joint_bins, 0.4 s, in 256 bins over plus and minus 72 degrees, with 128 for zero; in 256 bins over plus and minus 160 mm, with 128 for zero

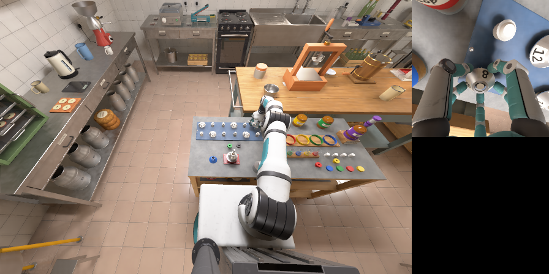R joints 17 83 39 0 58 -75, 751 -205 32, 0 0 -100, 52 85 0, 56, tips 0 -36 146, 34 -11 146, 21 29 146, -21 29 146, -34 -11 146. Torso joints 805. Base. Camera 15 188 929, 55 2 -83, 3 -100 0

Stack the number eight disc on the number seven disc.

126 102 165 128 117 130 67 128 128 128 128 128 128 128 128 128 128 128 128 128 129 128 128 128 128 128
